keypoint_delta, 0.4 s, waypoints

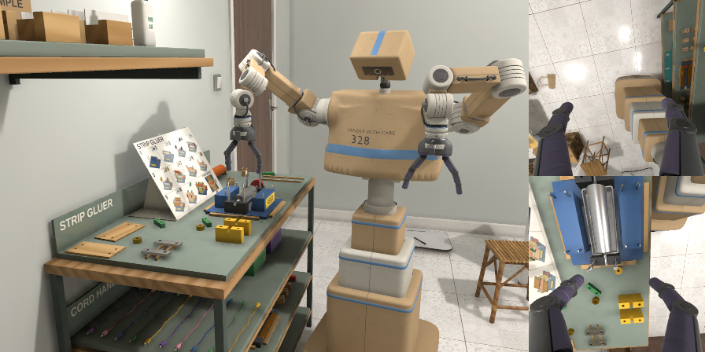R -75 360 1564, 1 100 1, 91 0 -42, 97, tips 0 -57 146, 0 56 147. L 482 361 1303, 0 100 0, -90 0 43, 126, tips 0 75 146, 0 -74 147. Base. Camera 1354, 0 24 97, 100 1 0

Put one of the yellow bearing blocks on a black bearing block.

R502499502495499502503499498t500500500i500500500 L502499502499500499499500499 B529500523
